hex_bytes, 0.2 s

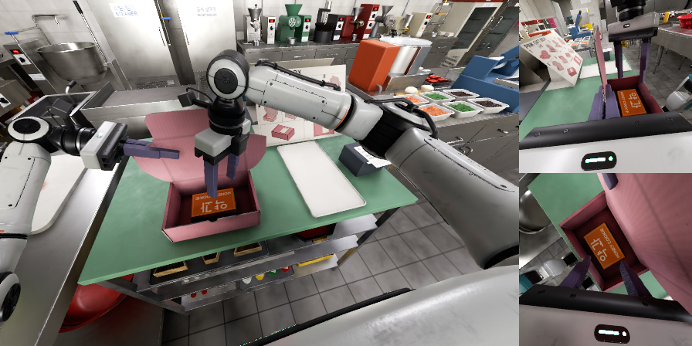R -98 343 298, -19 98 -3, 46 12 88, 70. L -227 294 361, 92 34 20, 21 0 -98, 3. Base. Head -15 46. Camera 477, 0 72 70, 100 0 0

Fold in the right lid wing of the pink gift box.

7A084D7B08378C9AC3731800800800800800800FFC800800800800800
